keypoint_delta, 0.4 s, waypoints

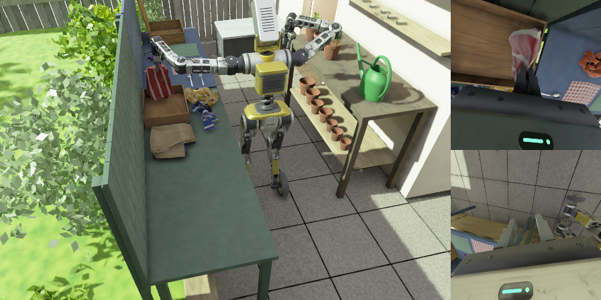R 408 977 2228, -4 97 26, 50 24 -83, 40. L -502 1047 2035, -16 98 8, -20 -11 97, 4. Base. Camera 2112, -2 66 75, 100 3 0

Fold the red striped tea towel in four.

R500500500 L500499500499500505501501496 B500500500
